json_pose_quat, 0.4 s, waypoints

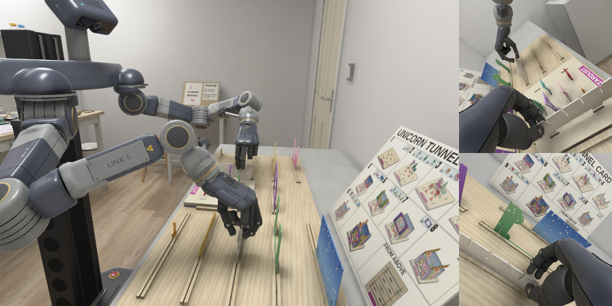R 561 -298 868, 6 0 -100, 100 -1 6, 13, tips 15 33 124, 24 60 125, 6 61 125, -10 40 66, -22 40 59. L 530 63 888, -1 -8 -100, -1 100 -8, 0, tips 15 -41 124, 23 -53 125, 7 -54 125, -10 -43 56, -22 -42 51. Base. Camera 605 -808 1197, -13 95 -29, 99 14 1
{"right": {"position": [0.561, -0.298, 0.868], "rotation": [0.020, 0.711, 0.703, 0.021], "gripper": 0.013, "thumb": [0.015, 0.033, 0.124], "index": [0.024, 0.060, 0.125], "middle": [0.006, 0.061, 0.125], "ring": [-0.010, 0.040, 0.066], "little": [-0.022, 0.040, 0.059]}, "left": {"position": [0.530, 0.063, 0.888], "rotation": [0.005, 0.004, -0.999, 0.041], "gripper": 0.000, "thumb": [0.015, -0.041, 0.124], "index": [0.023, -0.053, 0.125], "middle": [0.007, -0.054, 0.125], "ring": [-0.010, -0.043, 0.056], "little": [-0.022, -0.042, 0.051]}, "base": [0.000, 0.000, 0.000]}

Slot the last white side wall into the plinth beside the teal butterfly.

{"right": {"position": [0.561, -0.298, 0.862], "little": [-0.021, 0.040, 0.059]}, "left": {"position": [0.530, 0.064, 0.879], "thumb": [0.016, -0.053, 0.120], "index": [0.022, -0.047, 0.122], "middle": [0.005, -0.048, 0.123], "little": [-0.021, -0.042, 0.050]}}
